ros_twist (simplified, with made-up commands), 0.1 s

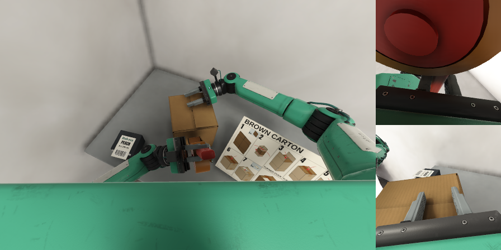R 608 -5 223, -20 94 -28, 98 21 1, 50. L 301 -53 343, -10 -87 48, 88 15 46, 22. Base. Head 0 58. Camera 121 2 788, 52 -1 -85, -1 -100 0

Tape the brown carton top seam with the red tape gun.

right_twist: {linear: {x: 0.000, y: 0.000, z: 0.000}, angular: {x: 0.00, y: 0.00, z: 0.00}}
right_gripper: {position: 0.050}
left_twist: {linear: {x: 0.078, y: 0.001, z: -0.033}, angular: {x: 0.00, y: 0.00, z: 0.00}}
left_gripper: {position: 0.000}
cmd_vel: {linear: {x: 0.000, y: 0.000}, angular: {z: 0.00}}
head: {pan: 0.00, tilt: 0.00}
